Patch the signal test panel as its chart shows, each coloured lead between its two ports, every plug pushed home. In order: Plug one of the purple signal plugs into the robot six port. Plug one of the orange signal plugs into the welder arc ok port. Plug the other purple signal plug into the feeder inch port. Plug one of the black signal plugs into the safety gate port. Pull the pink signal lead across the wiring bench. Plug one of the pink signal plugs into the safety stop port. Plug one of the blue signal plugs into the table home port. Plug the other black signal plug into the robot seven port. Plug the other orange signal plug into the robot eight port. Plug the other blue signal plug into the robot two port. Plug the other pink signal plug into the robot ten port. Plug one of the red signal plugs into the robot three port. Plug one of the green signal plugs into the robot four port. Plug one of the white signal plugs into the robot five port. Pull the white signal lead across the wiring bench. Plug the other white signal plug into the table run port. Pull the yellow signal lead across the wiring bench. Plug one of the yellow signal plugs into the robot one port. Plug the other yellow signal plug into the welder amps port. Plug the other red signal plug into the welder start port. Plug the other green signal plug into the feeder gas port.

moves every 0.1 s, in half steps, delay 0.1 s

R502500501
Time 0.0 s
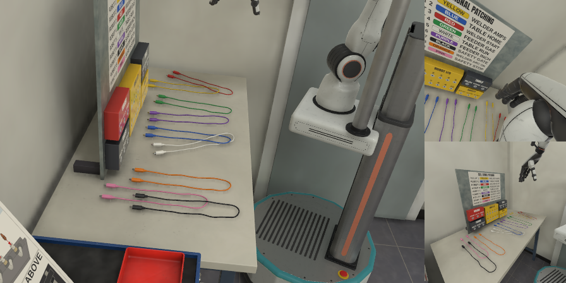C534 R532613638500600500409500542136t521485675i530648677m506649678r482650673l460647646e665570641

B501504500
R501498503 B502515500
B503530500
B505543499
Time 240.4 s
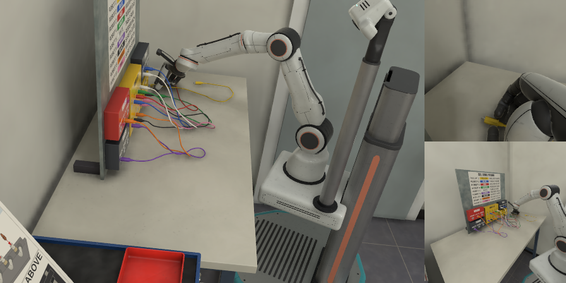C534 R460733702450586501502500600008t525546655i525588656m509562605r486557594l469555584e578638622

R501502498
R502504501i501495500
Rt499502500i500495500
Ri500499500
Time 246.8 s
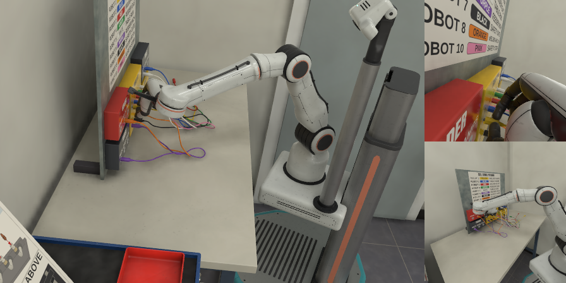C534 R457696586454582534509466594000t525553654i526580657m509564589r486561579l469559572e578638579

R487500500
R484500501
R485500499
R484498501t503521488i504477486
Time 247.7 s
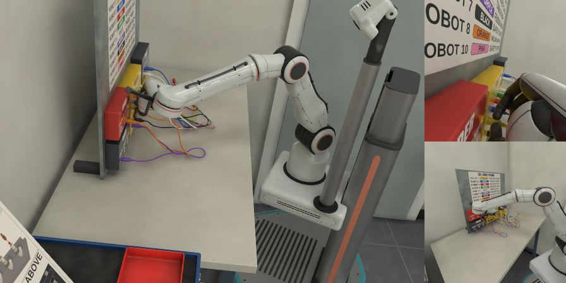C534 R455696586454582534509467594000t522554654i526581657m509564589r486561579l469559572e577639578

R500500500t500499500i501500500
R502500501i500501500
R502500501t500498500i500502500
R504498500t501497500i500502500
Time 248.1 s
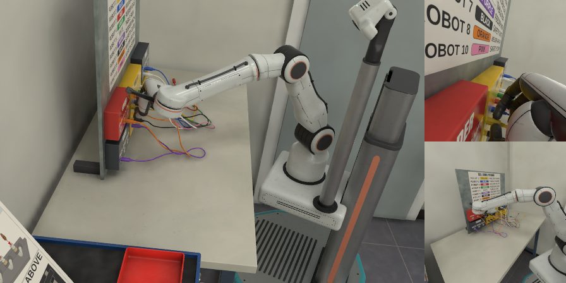C534 R455696586454582534509466594000t521552654i526582657m509564589r486561579l469559572e577638578

R519490498t501494500i499506499m500499502r500499502l500499502
R536480495500502500500t502495500i499506499m500499508
R551466505499508502500i499503499m500497510r500497508l501497507
R554458522496514503500m500499510r500498505l501499504
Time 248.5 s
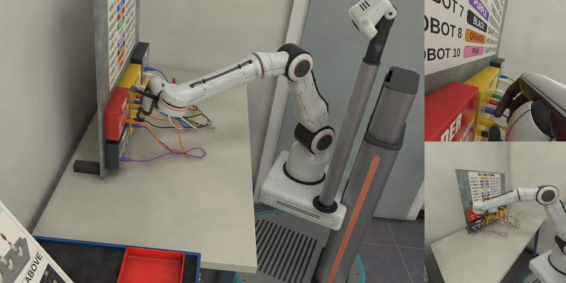C534 R460694586454582534510466594008t523547654i525589656m509563595r486560582l468558574e580637579

R542458550496524505500i500499500m500500507r500496506l501498507
R530462575495532506500m500500503r500498505l501499506
R525474590493532505500m499500503l501499505
R528482598494532504500r500500503
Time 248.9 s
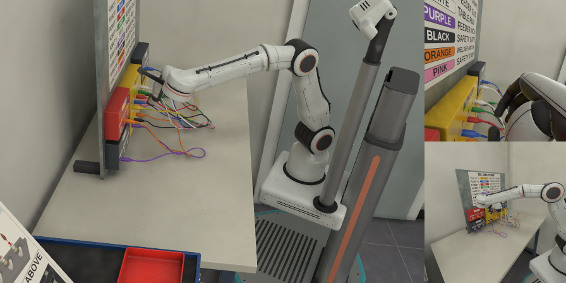C534 R468685598457581539528471591007t524546654i525588656m509561603r486556590l469555583e585634583

R531490600496530505500t501500501r500501502
R532494598497528505500r500501502
R535494597498526504500l500500501
R535496597496526503500
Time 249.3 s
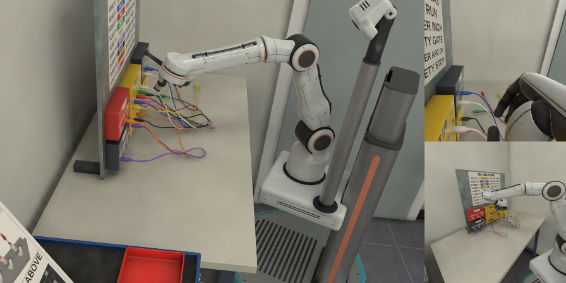C534 R475684619463582544548476585007t524546655i525588657m508561605r486557593l470555584e586632589

R533498596496524505500
R533498596497524505500l501500500
R536498600498526504500
R535498597496526503500
